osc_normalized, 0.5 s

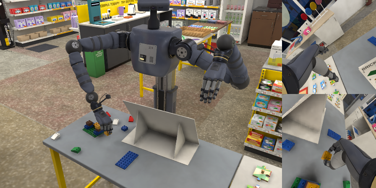R 444 -74 72, -1 -1 -100, 21 98 -1, 15, tips 15 25 124, 15 65 125, 6 44 62, -10 42 57, -22 42 51. L 381 477 443, 0 0 -100, -100 0 0, 96, tips 15 12 123, 21 -106 124, 4 -106 125, -13 -107 122, -28 -104 102. Base. Camera 1286 760 907, -73 -51 -45, -56 83 -2

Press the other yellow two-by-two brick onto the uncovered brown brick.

[-0.050, -0.285, 0.176, -0.054, 0.039, -0.534, 0.99, 0.000, 0.000, 0.000, 0.000, 0.000, 0.000, 0.000, 0.000, 0.000, 0.003, 0.009, -0.009, 0.000, 0.000, 0.000, 0.000, 0.000, 0.000, 0.000, 0.000, 0.000, -1.00, 0.000, 0.000, 0.000, 0.000, 0.000, 0.000, 0.000, 0.000, 0.000, 0.000, 0.000, 0.000, 0.000, 0.000, 0.000, 0.000, 0.000, 0.000]
